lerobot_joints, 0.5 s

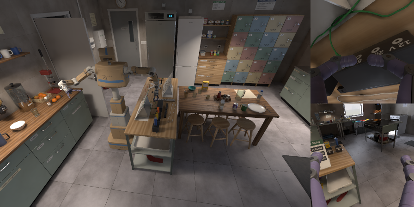R joints 20 53 8 88 -71 37 136, 441 -312 439, 44 90 -7, 89 -45 -13, 126, tips 0 -74 146, 0 74 147. L joints -16 96 -95 90 33 8 62, 17 615 101, 21 -5 -98, -83 51 -21, 15, tips 0 16 130, 0 -16 130. Torso joints 717. Base. Camera 1794 831 1324, -81 -10 -58, -11 99 -2
{"right_j1.pos": 19.7, "right_j2.pos": 52.9, "right_j3.pos": 8.2, "right_j4.pos": 87.7, "right_j5.pos": -70.9, "right_j6.pos": 36.6, "right_j7.pos": 135.8, "right_grip.pos": 100, "right_thumb_x.pos": 0.0, "right_thumb_y.pos": -74.4, "right_thumb_z.pos": 146.1, "right_index_x.pos": 0.0, "right_index_y.pos": 73.6, "right_index_z.pos": 146.7, "left_j1.pos": -15.6, "left_j2.pos": 95.5, "left_j3.pos": -94.9, "left_j4.pos": 89.7, "left_j5.pos": 33.2, "left_j6.pos": 8.2, "left_j7.pos": 62.0, "left_grip.pos": 12, "left_thumb_x.pos": 0.0, "left_thumb_y.pos": 15.6, "left_thumb_z.pos": 129.6, "left_index_x.pos": 0.0, "left_index_y.pos": -15.6, "left_index_z.pos": 130.4, "t1.pos": 716.9, "forward.pos": 0.0, "left.pos": 0.0, "turn_left.pos": 0.0}

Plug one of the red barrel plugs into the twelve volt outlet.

{"right_j1.pos": 19.8, "right_j2.pos": 52.9, "right_j3.pos": 8.0, "right_j4.pos": 87.6, "right_j5.pos": -70.9, "right_j6.pos": 36.6, "right_j7.pos": 135.8, "right_grip.pos": 100, "right_thumb_x.pos": 0.0, "right_thumb_y.pos": -74.4, "right_thumb_z.pos": 146.1, "right_index_x.pos": 0.0, "right_index_y.pos": 73.6, "right_index_z.pos": 146.8, "left_j1.pos": -28.6, "left_j2.pos": 83.8, "left_j3.pos": -107.6, "left_j4.pos": 87.5, "left_j5.pos": 56.4, "left_j6.pos": -1.1, "left_j7.pos": 29.2, "left_grip.pos": 12, "left_thumb_x.pos": 0.0, "left_thumb_y.pos": 15.7, "left_thumb_z.pos": 129.6, "left_index_x.pos": 0.0, "left_index_y.pos": -15.7, "left_index_z.pos": 130.4, "t1.pos": 716.9, "forward.pos": 0.1, "left.pos": 0.0, "turn_left.pos": 0.0}
